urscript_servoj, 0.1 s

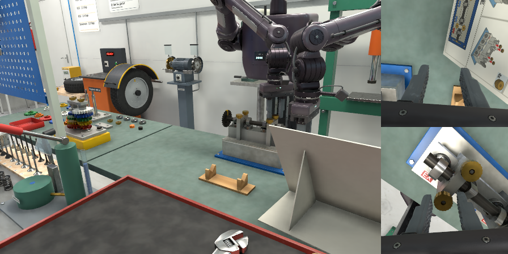R joints 131 -15 -119 104 -42 29 -13, 334 117 1047, 0 0 -100, 70 -72 0, 33. L joints 110 46 -118 91 -76 13 44, 522 278 1039, 0 0 -100, 100 0 0, 42. Torso joints 815. Base. Camera 1321 496 1360, -74 -59 -32, -61 79 -5
servoj([2.2902, -0.2587, -2.0735, 1.8112, -0.7266, 0.5146, -0.2236]) # right
rq_move(179) # right
servoj([1.9283, 0.7989, -2.0672, 1.5963, -1.3323, 0.2342, 0.7592]) # left
rq_move(159) # left
set_torso([0.815])
set_base([0.000, 0.000, 0.0000])

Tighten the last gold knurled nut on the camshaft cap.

servoj([2.2900, -0.2590, -2.0728, 1.8083, -0.7290, 0.5194, -0.7242]) # right
servoj([1.9296, 0.7990, -2.0668, 1.5966, -1.3336, 0.2349, 0.7592]) # left
set_base([0.000, 0.000, -0.0001])
